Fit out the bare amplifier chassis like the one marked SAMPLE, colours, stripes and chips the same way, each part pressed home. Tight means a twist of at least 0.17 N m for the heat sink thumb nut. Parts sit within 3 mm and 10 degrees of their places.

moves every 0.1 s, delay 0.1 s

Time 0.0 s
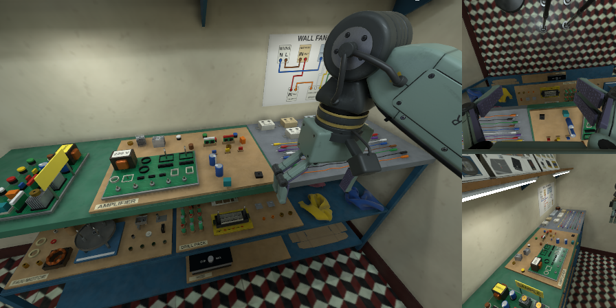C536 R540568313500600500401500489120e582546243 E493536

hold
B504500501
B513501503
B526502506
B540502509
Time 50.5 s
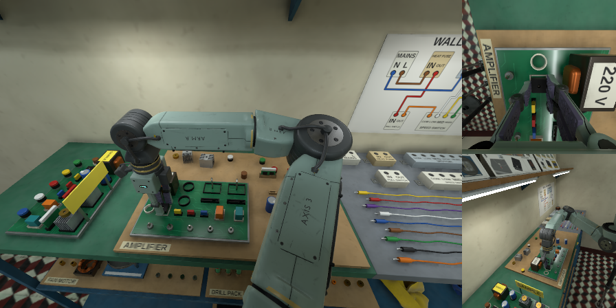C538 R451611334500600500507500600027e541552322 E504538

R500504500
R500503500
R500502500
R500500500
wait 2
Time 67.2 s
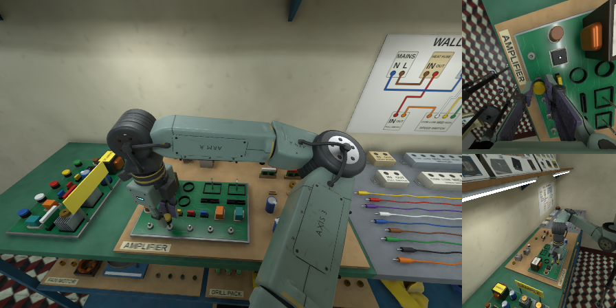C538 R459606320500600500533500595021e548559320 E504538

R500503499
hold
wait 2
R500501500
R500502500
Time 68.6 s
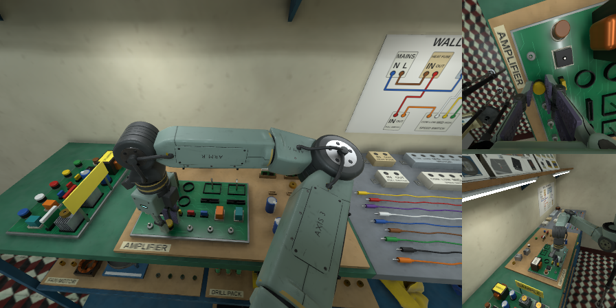C538 R459611320500600501532499595021e549562321 E504538

R500510500499500500500
R500510500
hold
R500509500
R500504500
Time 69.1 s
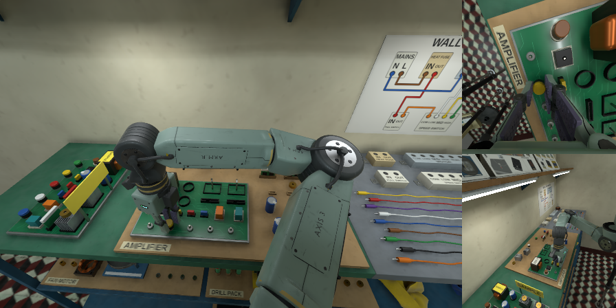C538 R459611320500600501532499595021e549562321 E504538

R500499499
R500498499
hold
hold
R500498499499500500510
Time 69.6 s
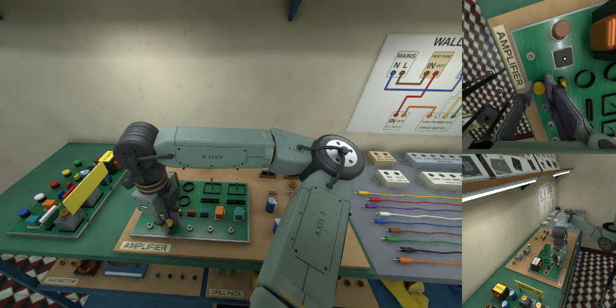C538 R459611320500600501532499595021e549562320 E504538

hold
hold
hold
R500496501
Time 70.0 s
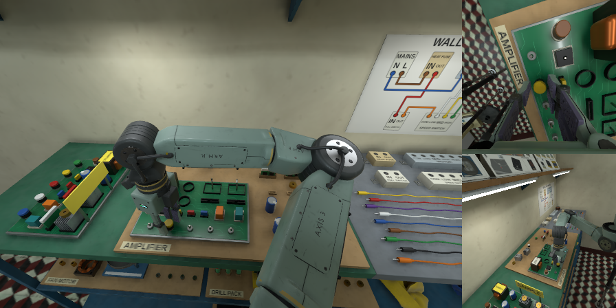C538 R459610320500600500532500595031e549562321 E504538

R500489501
R502479502500500500507
R505470504
R512473512e509482488
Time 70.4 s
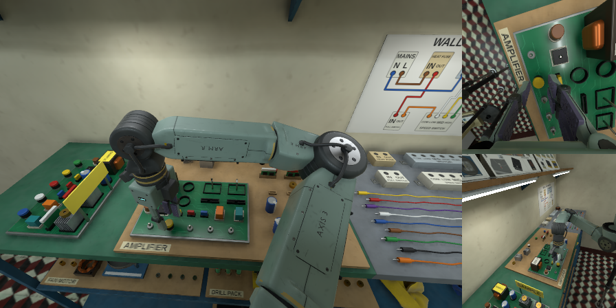C538 R460603320500600500532500595036e549559320 E504538

R522484523e519486482
R532493534e525497481
R540498540e528496476
R544500544e525495476
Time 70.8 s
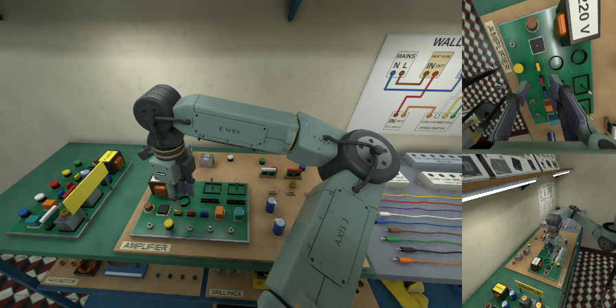C538 R471597332500600499532501595038e556555313 E504538

R544500545
R545501546
R544501545e511497487
R544500545e507491488
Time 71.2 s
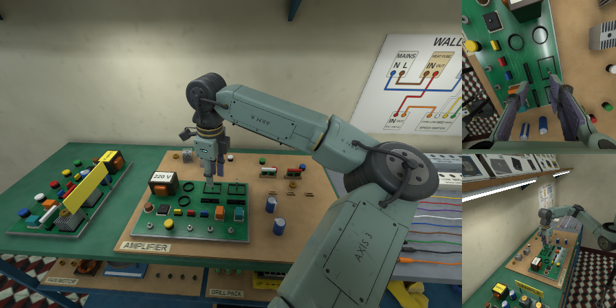C538 R490597351499600499532501595038e565556305 E504538

R545500545
R545501546
R545501547
R544505546
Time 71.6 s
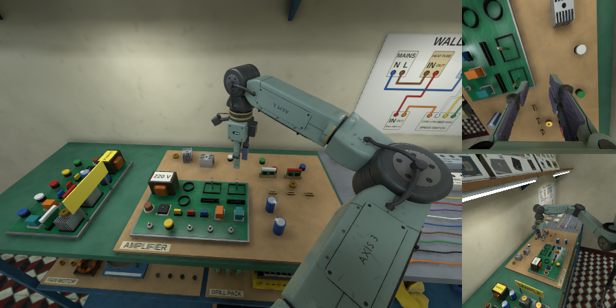C538 R510597371499600499532501595038e567554303 E504538

R543512544
R538521540
R530531532
R519530522
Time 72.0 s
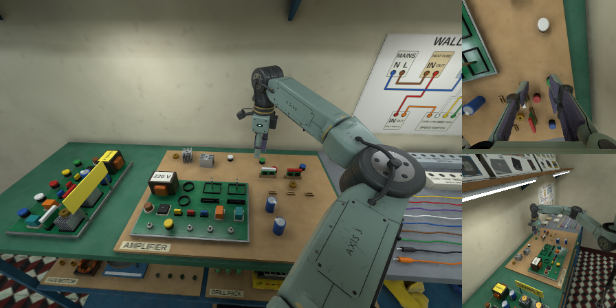C538 R528603388499600499532501595038e564559307 E504538

R509523511
R503514505
hold
R499501500
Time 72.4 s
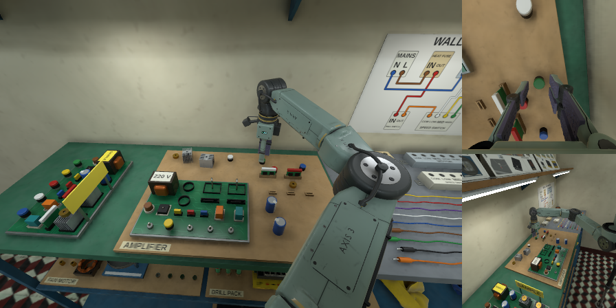C538 R532612393500600499532501595038e564564310 E504538

hold
hold
hold
R500504500
R501508500
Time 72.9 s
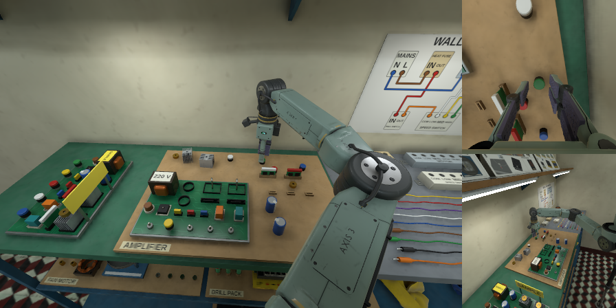C538 R532612393500600500532500595038e564564309 E504538

R501511500
R500511500500500500472
R500508500
R500504500
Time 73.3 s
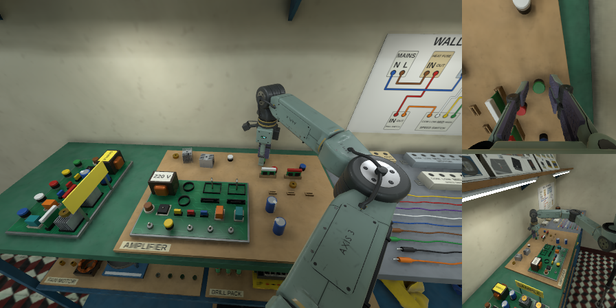C538 R532616393500600500532500595037e564566309 E504538

hold
hold
R500500500
hold
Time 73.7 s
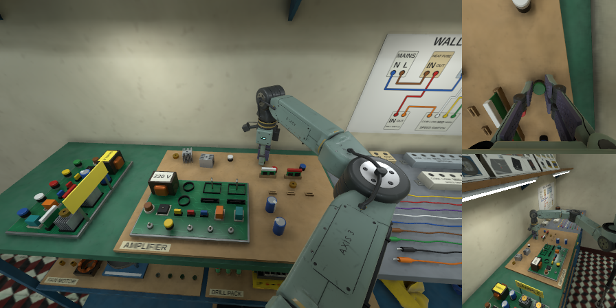C538 R532617393500600500532500595021e564566309 E504538

hold
R500492500
R499481499
R493467493500499500500
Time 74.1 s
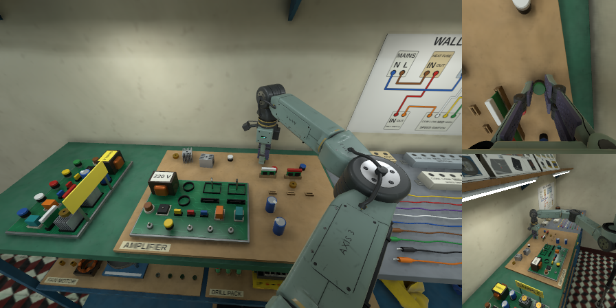C538 R532614393500600500532500595021e564566309 E504538

R484458486500498500500
R471459476500497500500
R460469467500497500500
R454484461499496500500
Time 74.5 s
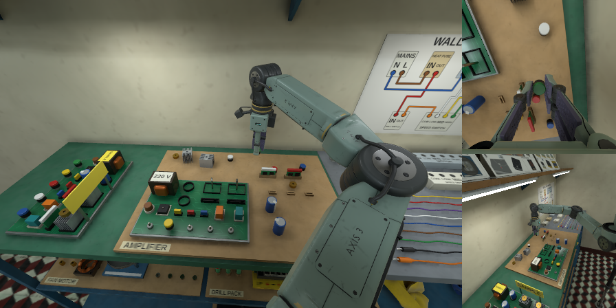C538 R523598385500600501529499596021e564558307 E504538

R450494458499496500500
R449499457499496501500
R448500456499495501500
R448501456499495501500
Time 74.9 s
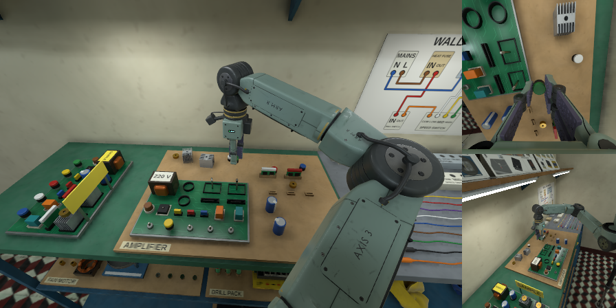C538 R501595367501600501523499597021e565553305 E504538

R447501457499496501500
R447500457499496501500
R449500457499495500500
R448501456499495501500
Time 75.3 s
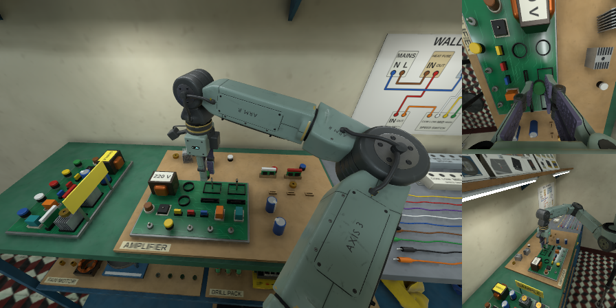C538 R479595349501600501517499599021e560550308 E504538

R447501456499496501500
R449503458499496501500
R452506460499496501500e465496521
R458516465499496501500e467514526
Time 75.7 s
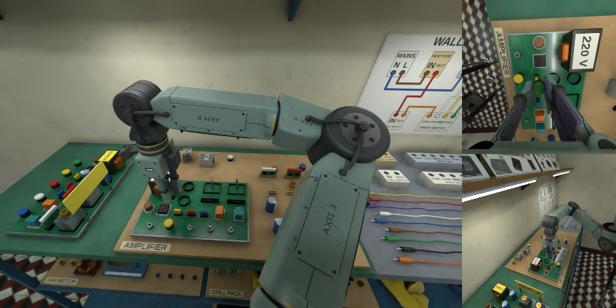C538 R457596330500600501510499599021e548545315 E504538

R468525474499497500500e473521524
R481525485
R492517494500499501500
R498509498
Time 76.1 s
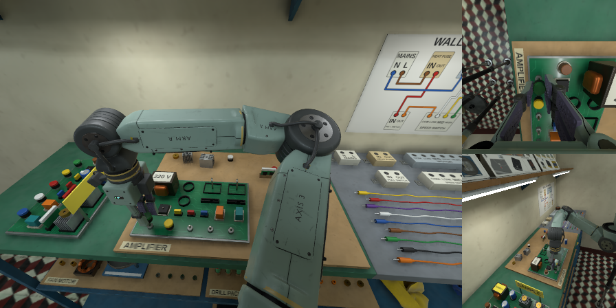C538 R446605321501600500507500600021e536550324 E504538

hold
hold
R500500500
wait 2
R500501500
R500502501
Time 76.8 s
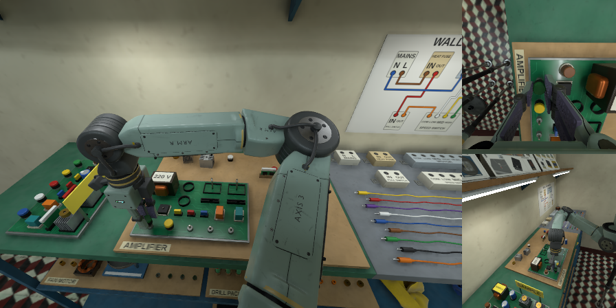C538 R446607321500600500506500600021e536551324 E504538

R500503501
R500504500
R500506500
R500507500
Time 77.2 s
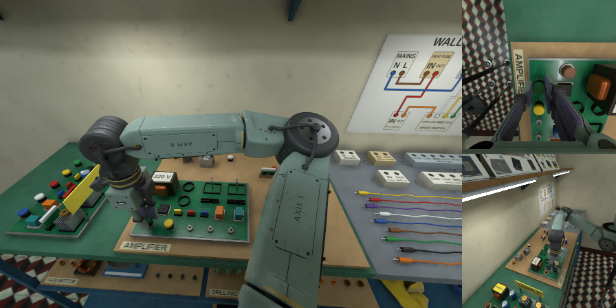C538 R446609321500600500506500600021e536552324 E504538

R500507500
R500507500
R500507500
R500509500
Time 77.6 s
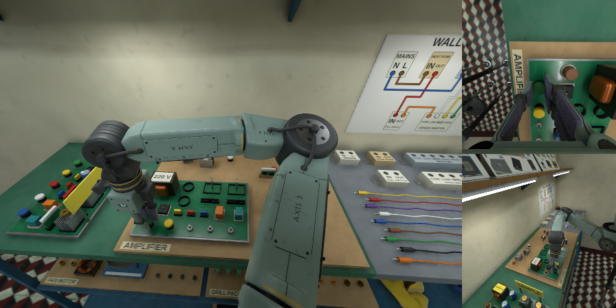C538 R445610321500600500506500600021e536553325 E504538

R500510500
R500510500
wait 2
R500505500
R500500500
R500498500
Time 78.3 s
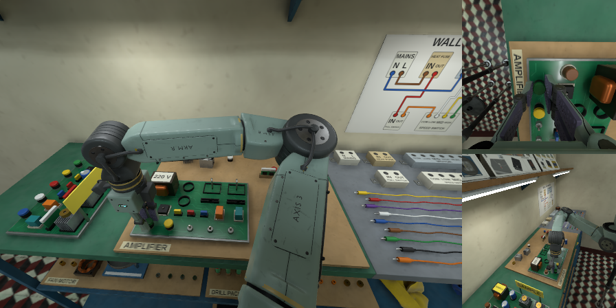C538 R445611321500600500506500600021e536553325 E504538

hold
hold
R500498500500500500510
hold
hold
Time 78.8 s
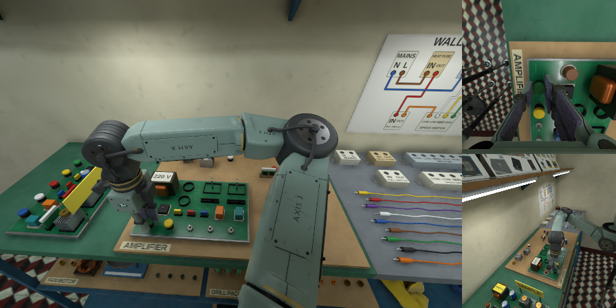C538 R446610321500600500506500600022e536552325 E504538

hold
R500496500
R500488500
R502479501500500500503
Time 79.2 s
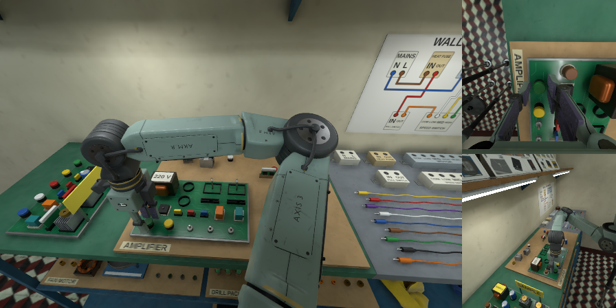C538 R446609321500600500506500600031e536552324 E504538

R507470504500498500500
R517473510500495500500
R530484519500491500500
R542494527500487500500
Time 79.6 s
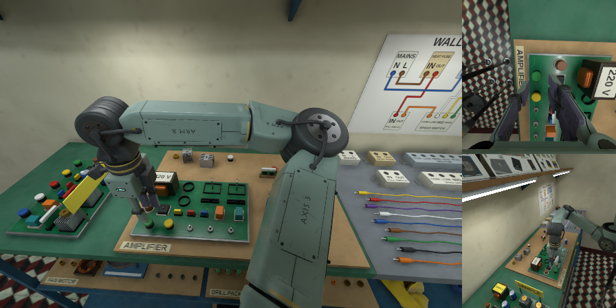C538 R449598323500600500503500600034e539549322 E504538

R550499532500484499500
R554500533500483499500e539509476
R557501535500482499500e538505472
R556501534500482499500e532497470
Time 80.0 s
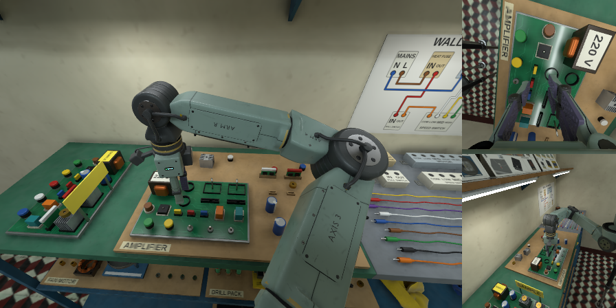C538 R470597336499600500480500598034e555555314 E504538

R555501534500483499500e527498473
R556500535500483499500e523494473
R556500535500482500500e518499479
R555500535501482500500e514503484
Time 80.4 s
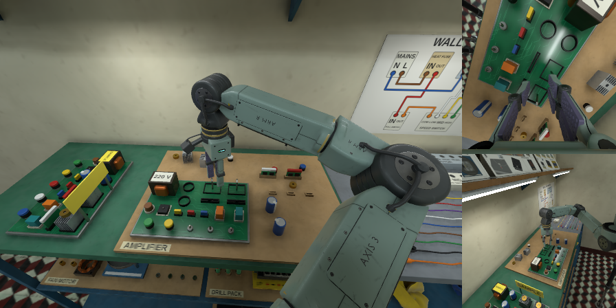C538 R494597351500600499456500590034e568554302 E504538

R555501535501482499500e510498486
R556501535501482499500e506497490
R555500534501483499500e504504496
R553504533501483499500
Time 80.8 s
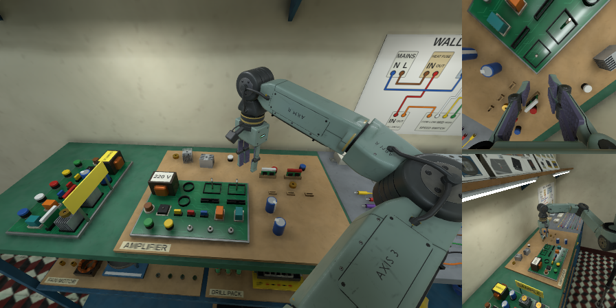C538 R518597366499600499434500575034e572555296 E504538

R547511530501485499500
R536520524501488499500
R523530516501492499500
R510531508501496499500
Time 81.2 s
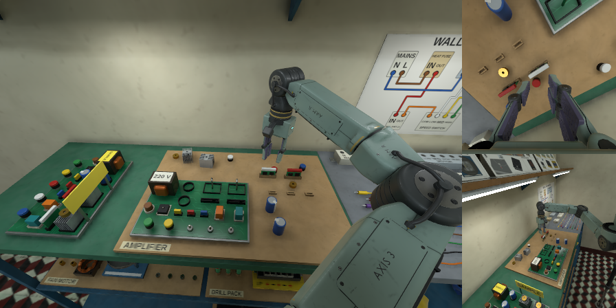C538 R539601378499600499419500558034e573560297 E504538

R503524503
R499513501
R499506500500500500500
hold
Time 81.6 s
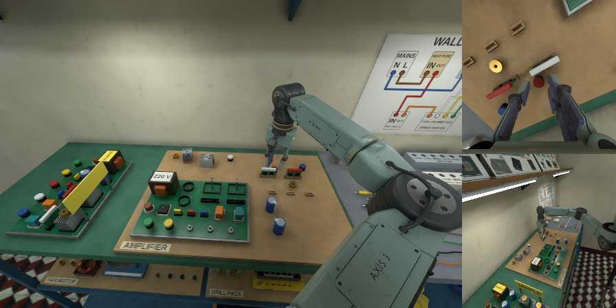C538 R541611380500600500417500556034e575565297 E504538

hold
hold
hold
R500504500
R500508500
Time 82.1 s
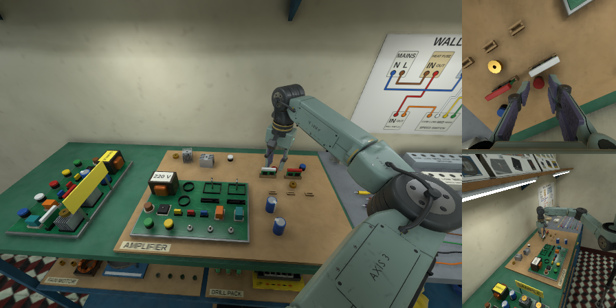C538 R541612380500600500417500555034e575565297 E504538

R500511500
R500510500500500500477
R500507500
R500504500
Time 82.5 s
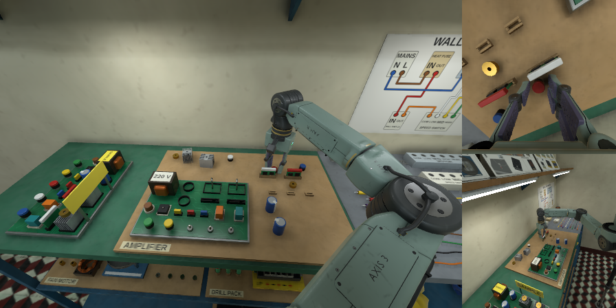C538 R541616380500600500417500555031e575567297 E504538

R500502500
hold
hold
R500493500
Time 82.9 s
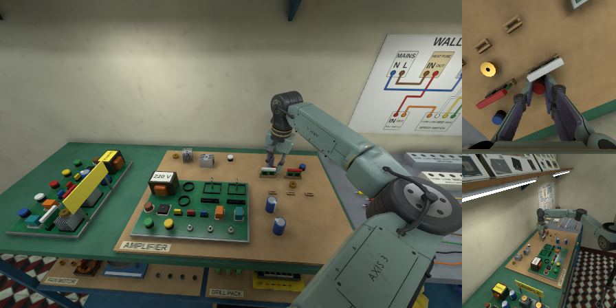C538 R541617380500600500417500555021e575568297 E504538

R500484500
R500469500
R499459500
R494460495500502500500
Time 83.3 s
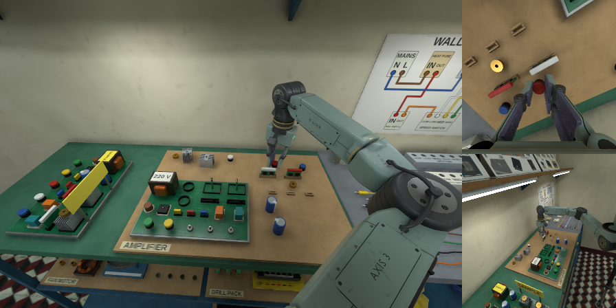C538 R541607380500600500417500555021e574564297 E504538

R488468489500506500500
R477481479500511500500
R466493470499515500500
R458498462499518500500
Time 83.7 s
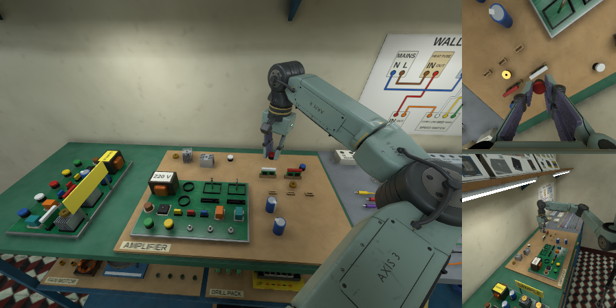C538 R534596373500600501424500565021e573556295 E504538

R455499459499520500500
R453500458500521501500
R452501457499521501500
R453500458499521501500
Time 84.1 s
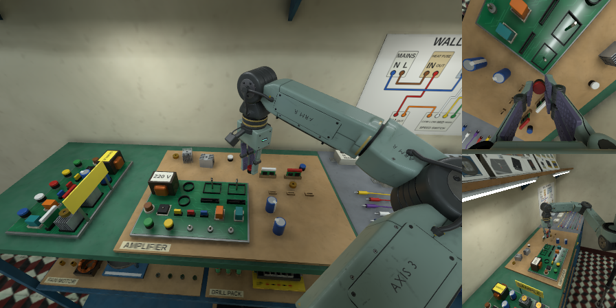C538 R514595356501600501446499584021e575552291 E504538

R452500457499521501500
R452500457499521501500e491491508
R452501458499521501500e489495514
R452504458499521501500e486500520
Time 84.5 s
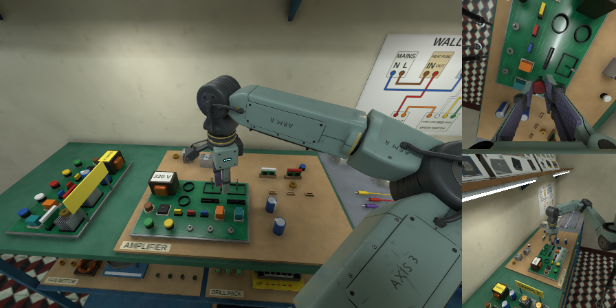C538 R493596337501600500476500597021e571545292 E504538

R456507461500520501500e483500522
R463517467500517501500e485511526
R472524476499512501500e487513523
R483524486499507501500e492510515
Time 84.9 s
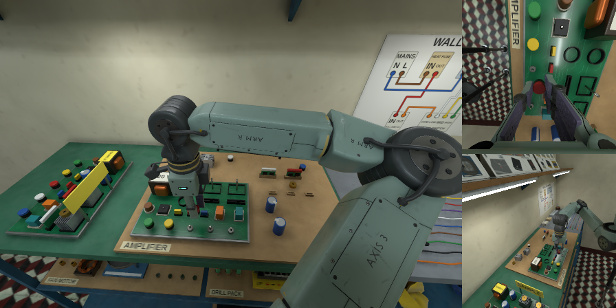C538 R476601322501600501502499600021e565546301 E504538

R493516494e498505506
R498508498e501503501
R500503500500500501500
hold
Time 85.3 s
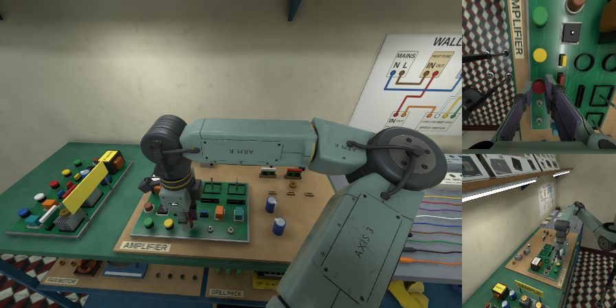C538 R473607319500600500506500600021e562548305 E504538

R500499500
hold
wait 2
R500501500
R500502501
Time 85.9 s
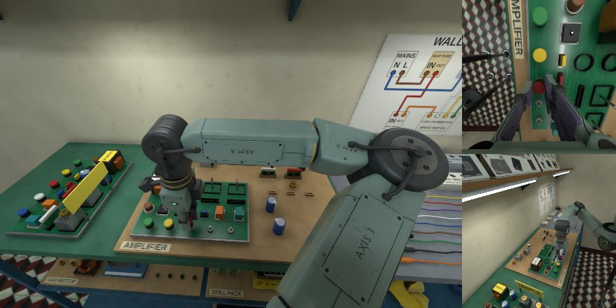C538 R473607319500600500506500600021e563549305 E504538

R500503501
R500504500
R500506500
R500507500
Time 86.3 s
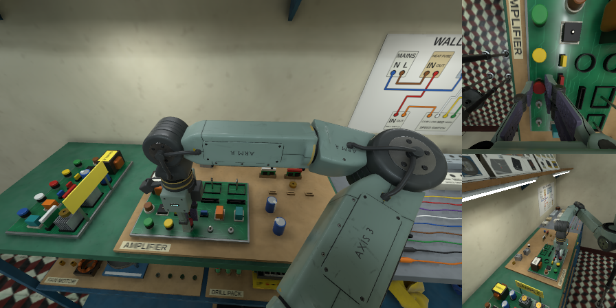C538 R473608319500600500506500600021e563549305 E504538

R500507500
R500507500
R500507500
R500509500
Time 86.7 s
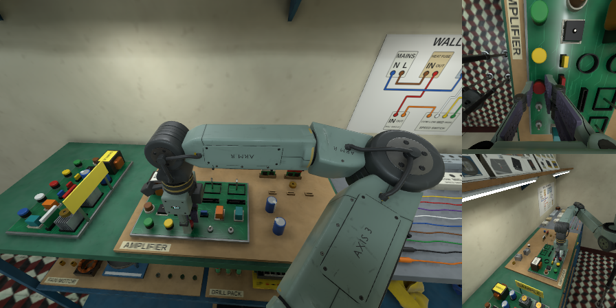C538 R473610319500600500506500600021e563550305 E504538

R500510500
hold
R500511500
R500510500
R500505500
R500500500
R500498500
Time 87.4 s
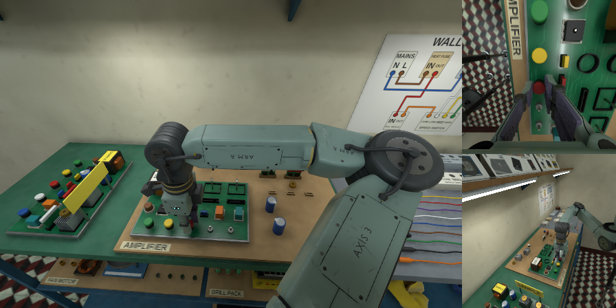C538 R473610319500600500507500600021e563550305 E504538

hold
hold
R500498500500500500510
hold
hold
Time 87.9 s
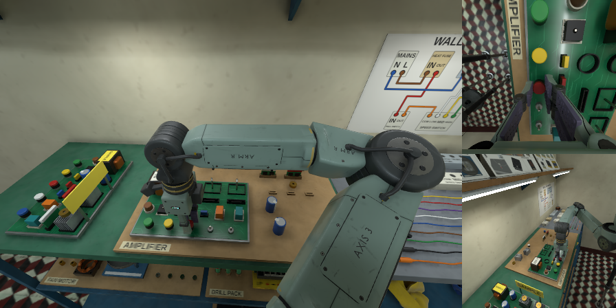C538 R473610319500600500506500600022e563550305 E504538

hold
R500496500
R500488500
R501478503500501500507
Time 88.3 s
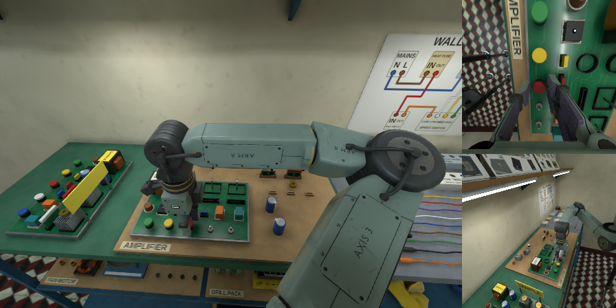C538 R473609319500600500506500600031e563549305 E504538

R503470509
R508473521500502500500
R513485537500503500500
R517496551500505499500
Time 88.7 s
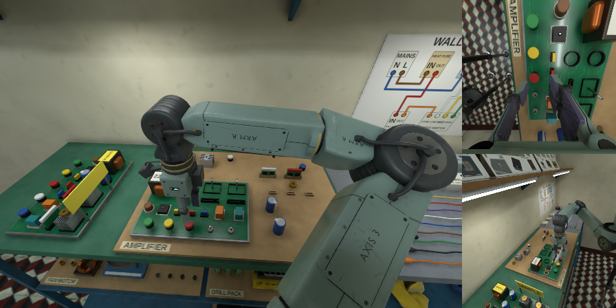C538 R475598324499600500508500600038e563546303 E504538

R520500559500506499500
R521500563500506500500
R522501564501506500500
R522501566501506499500
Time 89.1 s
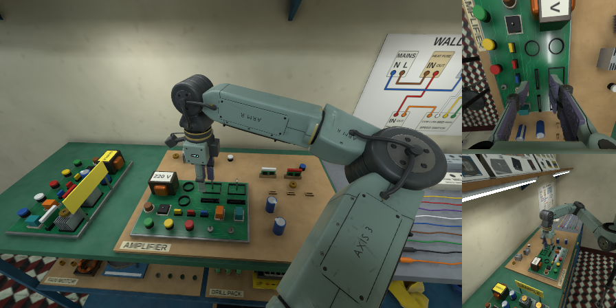C538 R483596348499600499516501599038e562549306 E504538

R522501563501506499500
R522504565501506500500
R522510565502506500500
R520520559502506499500
